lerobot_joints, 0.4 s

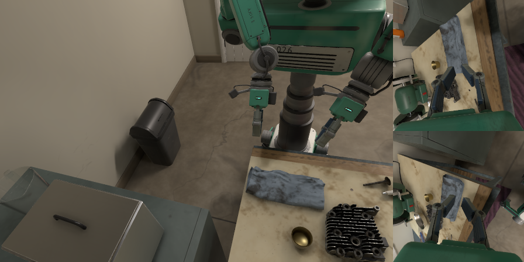R joints 156 -4 35 125 -92 -23 18, 467 -73 973, 57 8 -82, -81 -11 -58, 16. L joints 159 2 23 136 2 16 105, 449 107 969, 57 -35 -74, -81 -11 -58, 16. Torso joints 236. Base. Camera 951 66 1529, -56 -42 -71, -43 88 -19
{"right_j1.pos": 156.3, "right_j2.pos": -3.6, "right_j3.pos": 34.9, "right_j4.pos": 124.5, "right_j5.pos": -92.0, "right_j6.pos": -23.3, "right_j7.pos": 17.8, "right_grip.pos": 14, "left_j1.pos": 159.0, "left_j2.pos": 2.0, "left_j3.pos": 22.9, "left_j4.pos": 135.6, "left_j5.pos": 2.0, "left_j6.pos": 15.8, "left_j7.pos": 104.6, "left_grip.pos": 14, "t1.pos": 236.2, "forward.pos": 0.0, "left.pos": 0.0, "turn_left.pos": 0.0}

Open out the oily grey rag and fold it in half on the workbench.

{"right_j1.pos": 156.2, "right_j2.pos": -3.6, "right_j3.pos": 34.8, "right_j4.pos": 124.5, "right_j5.pos": -92.1, "right_j6.pos": -23.3, "right_j7.pos": 17.7, "right_grip.pos": 14, "left_j1.pos": 159.0, "left_j2.pos": 1.8, "left_j3.pos": 23.1, "left_j4.pos": 135.5, "left_j5.pos": 2.2, "left_j6.pos": 15.7, "left_j7.pos": 104.7, "left_grip.pos": 14, "t1.pos": 236.2, "forward.pos": 0.1, "left.pos": 0.0, "turn_left.pos": 0.0}
